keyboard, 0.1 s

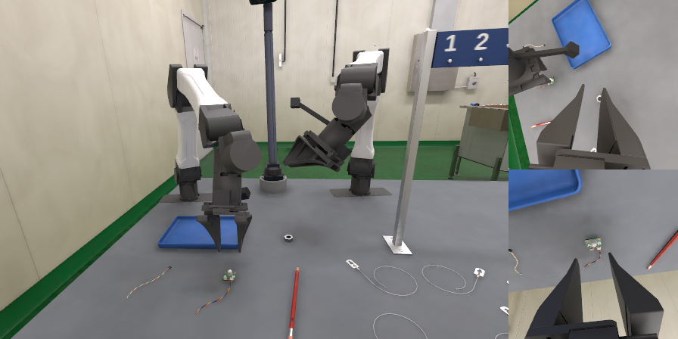R -61 315 460, -4 90 -44, 100 0 -8, 40. L 80 178 603, -64 77 5, 58 43 70, 24. Camera 369, -1 31 95, 100 3 0

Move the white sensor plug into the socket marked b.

R> d1 r8 w4 z3
